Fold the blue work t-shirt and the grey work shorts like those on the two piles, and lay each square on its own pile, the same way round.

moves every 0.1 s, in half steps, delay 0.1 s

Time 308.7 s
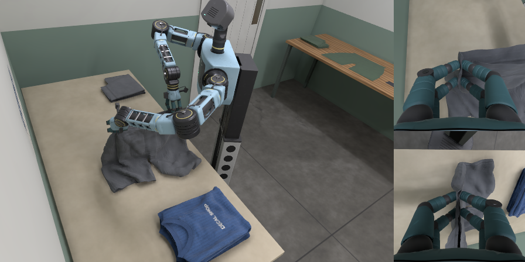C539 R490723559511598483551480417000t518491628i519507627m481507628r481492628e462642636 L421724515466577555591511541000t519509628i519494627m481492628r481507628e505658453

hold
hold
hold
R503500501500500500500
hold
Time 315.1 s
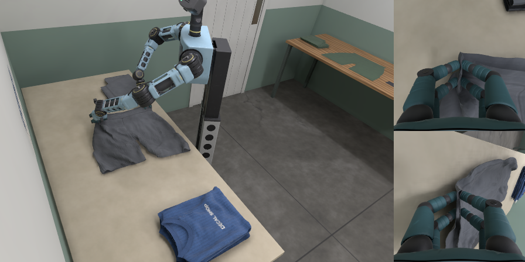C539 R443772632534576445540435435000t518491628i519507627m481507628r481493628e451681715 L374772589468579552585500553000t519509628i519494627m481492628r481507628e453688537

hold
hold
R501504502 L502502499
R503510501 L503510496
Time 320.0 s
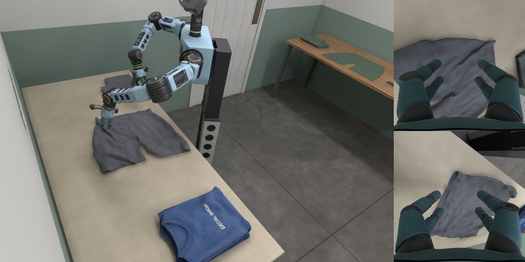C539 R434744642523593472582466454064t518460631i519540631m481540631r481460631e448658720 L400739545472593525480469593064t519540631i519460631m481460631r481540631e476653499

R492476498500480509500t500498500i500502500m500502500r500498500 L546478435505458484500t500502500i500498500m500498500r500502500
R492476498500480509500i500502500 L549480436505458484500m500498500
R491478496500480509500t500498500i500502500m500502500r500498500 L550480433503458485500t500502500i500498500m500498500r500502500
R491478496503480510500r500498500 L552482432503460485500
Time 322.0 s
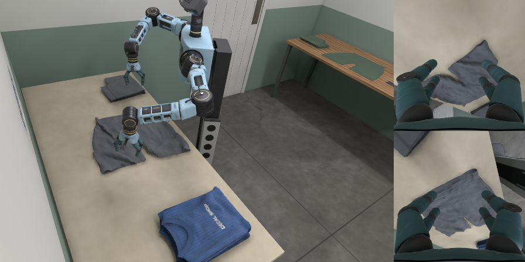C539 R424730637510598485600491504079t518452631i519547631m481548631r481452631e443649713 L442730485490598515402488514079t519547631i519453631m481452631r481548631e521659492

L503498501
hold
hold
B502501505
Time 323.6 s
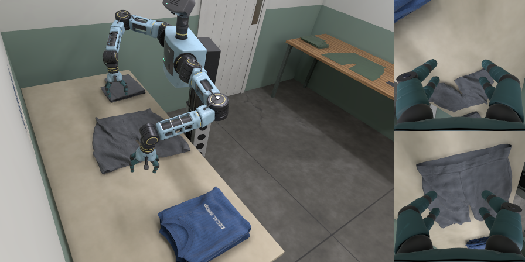C539 R404730603513598488595491530079t518452631i519547631m481548631r481452631e403649681 L463729460487598512402489487079t519548631i519453631m481452631r481548631e537659488

hold
hold
hold
hold
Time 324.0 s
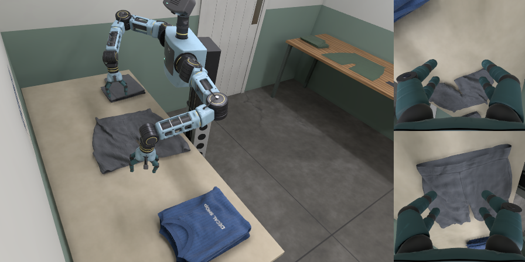C539 R404730602513598488595491530079t518452631i519547631m481548631r481452631e403649680 L463730459488598512401489487079t519548631i519453631m481452631r481548631e536659488

hold
hold
hold
hold
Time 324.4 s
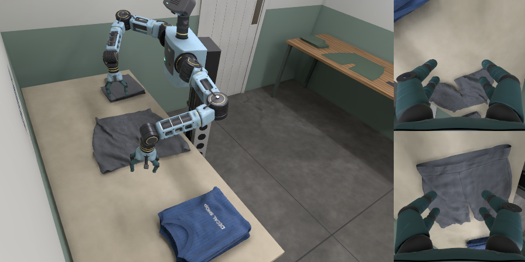C539 R404730602513598488595491530079t518452631i519547631m481548631r481452631e403649681 L463730460487598512401489487079t519548631i519453631m481452631r481548631e536659488

R497506502t500501500m500499500r500501500 L491504509500498500500t500498500i500504500m500504500r500497500
R491512500501498502500t500503500i500498500m500497500r500503500 L482512517499496498500t500492500i500513500m500512500r500488500
R485524497502496503500t500508500i500489500m500490500r500511500 L465522528498492497500t500495500i500509500m500509500r500491500
R476532495502494503500t500504500i500496500m500497500r500504500 L450530534496490497500t500484498i500524497m500524497r500475497
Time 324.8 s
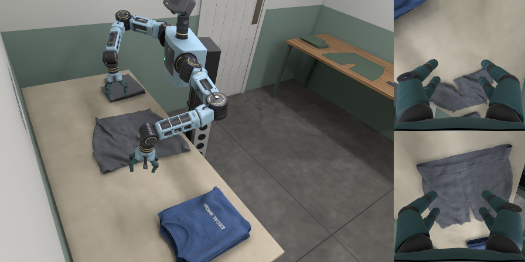C539 R403731602513599489595492531076t518454631i519547631m481546631r481454631e402650679 L461731461488599512402490486068t519543631i519459631m481458631r481542631e534658487

R473538492503494505500t500508500i500489500m500490500r500511500 L442536539495490496500t500501500i500496500m500497500r500503500
R470540491503494505500t500501500i500499500m500500499r500501500 L439538543496490497500t500502500i500494500m500495500r500505500
R473540492503494505500m500500499 L440538545498488497500
R473538492503494505500t501500500i500501500m500500499r500499500 L442538544498488497500t500499500i500497500m500498500r500502500
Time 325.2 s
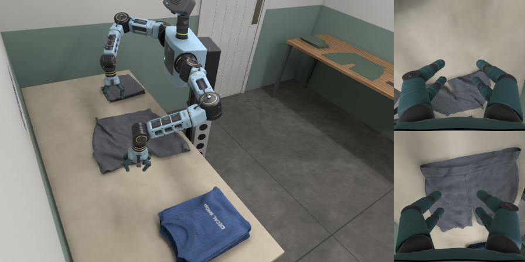C539 R398737600511599491594493534062t518460631i519539631m481540631r481462631e401653675 L452737467490599509402492480063t519540631i519462631m481462631r481538631e525657484

R473538492503494505500t500501500m500499500 L439538543497488495500
R471540493503494505500t500501500 L439538543495488496500t500496500i500503500m500503500r500497500
R470540491503494505500t500508500i500488499m500488500r500512499 L439538543495488496500t500492499i500513499m500513499r500487499
R470540491503494505500t500504500i500496500m500495500r500504500 L439538543496488497500t500496500i500504500m500504500r500496500
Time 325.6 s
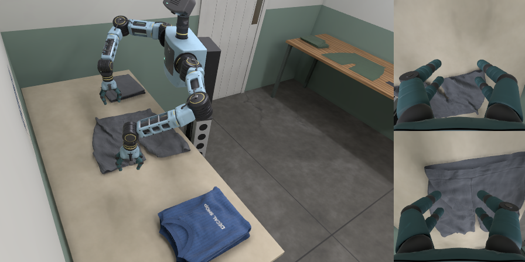C539 R393744599509599493593494537062t519461631i519539631m481539631r481461631e401657670 L442744473492599507404494474060t519538631i519461631m481462631r481538631e513656481

R470538491503494505500t500511499i500484498m500483498r500516498e498516467 L439538543498488497500t500490499i500515498m500515498r500485498
R473538492503494505500t500501500i500499500m500499500r500501500 L439538543498488497500t500499500i500501500m500501500r500499500e415502504
R473538492503494505500t500501500i500501500r500499500 L440538545496488497500i500499500m500498500r500502500e408504507
R473540492503494505500t500500501i500503501m500503501r500497501 L440538545496488497500t500501501i500497501m500496501r500504501
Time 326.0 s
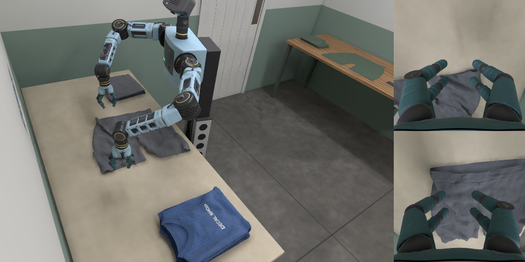C539 R388750597507600495592496540044t519469631i519529631m481529630r481471631e400659665 L432750480494600505406496467043t519531631i519471630m481472630r481528631e499657482

R471540493503494505500t500501500i500501500 L439536543495488496500
R471538493501494506500 L441536542495488496500t500499500r500499500
R473540492503494505500t500507499i500489498m500489498r500511498 L441538542495488496500t500493499i500511498m500512498r500488498
R472540490503494505500t500504500i500496500m500496500r500504500 L439538543496488497500t500496500i500504500m500504500r500496500
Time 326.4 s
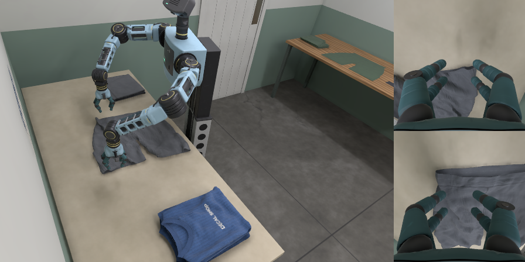C539 R383757596504600497590497543045t519469631i519531631m481531631r481469631e401664660 L422757486497600502408498461046t519531631i519469631m481469631r481531631e486659485

R472540490503494505500t500510498i500485497m500484497r500516497 L439538543498488497500t500489498i500516497m500516497r500485497
R473536492503494505500t500500501i500501501m500501501r500500501 L439536543498490497500t500501500i500499500m500499500r500501500
R476532495503494505500t500499501i500502501 L450532537496490497500t500501501i500498501m500498501r500502501
R482524496m500506501 L460524531t500503501
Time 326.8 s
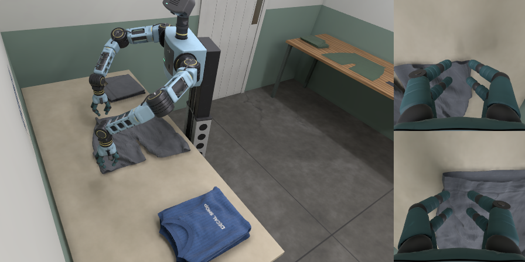C539 R378763594502600499589498546030t519476631i519522630m481522630r481478630e402669655 L412763492499600501411500455030t519525630i519478630m481478630r481522630e473664491

R490516499500498504500 L477514520497496499500r500503501
hold
hold
hold
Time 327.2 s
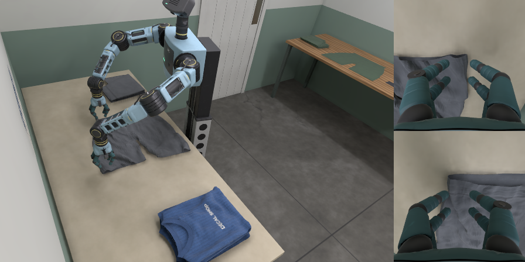C539 R376766593500600500588500547036t519474631i519526631m481526631r481475631e402670653 L407766495500600500412500453036t519526631i519474631m481474631r481526631e470666493

R501498502
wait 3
L502498499
hold
hold
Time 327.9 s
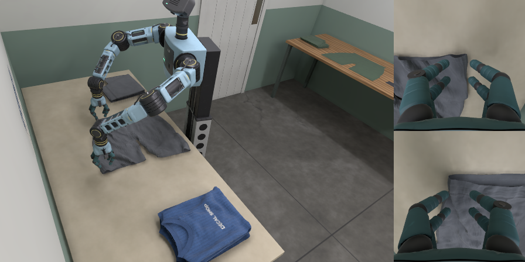C539 R376766593500600500588500547036t519474631i519526631m481526631r481475631e402670653 L407766495500600500412500453036t519526631i519474631m481474631r481526631e470666493

hold
hold
R502506503500498500500 L501504506500498500500
R504512507 L501512511
R505522509 L502522515500496500500
